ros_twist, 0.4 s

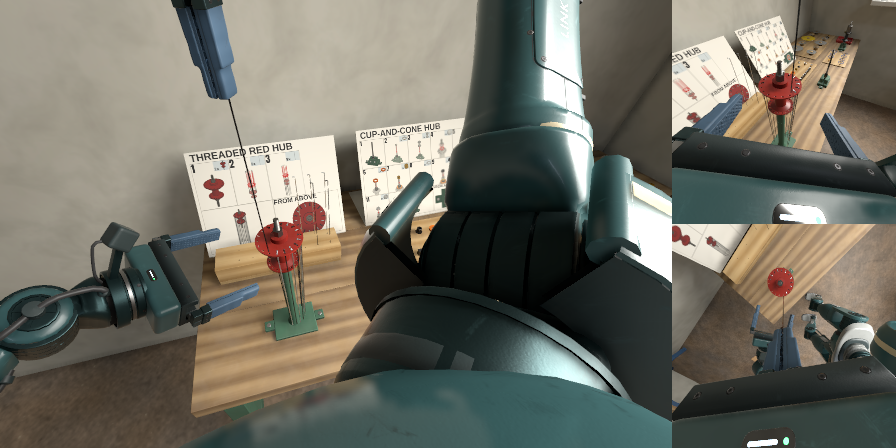R 343 -253 566, 2 -4 -100, -95 -30 -1, 1. L 373 -209 314, -17 -92 -34, -94 25 -21, 110. Base. Head -55 43. Camera 77 -68 659, 42 -60 -68, -82 -57 0

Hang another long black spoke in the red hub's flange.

right_twist: {linear: {x: 0.003, y: -0.001, z: -0.017}, angular: {x: 0.00, y: 0.00, z: 0.00}}
right_gripper: {position: 0.000}
left_twist: {linear: {x: 0.000, y: 0.000, z: 0.000}, angular: {x: 0.00, y: 0.00, z: 0.00}}
left_gripper: {position: 0.110}
cmd_vel: {linear: {x: 0.000, y: 0.000}, angular: {z: 0.000}}
head: {pan: 0.00, tilt: 0.00}
